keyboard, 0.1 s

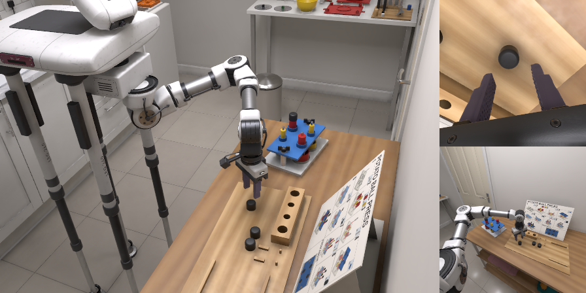R 49 886 996, 0 100 0, -51 0 86, 46. Base. Camera 967, -3 58 81, 100 6 0

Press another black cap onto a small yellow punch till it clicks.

> a1 f5 s1
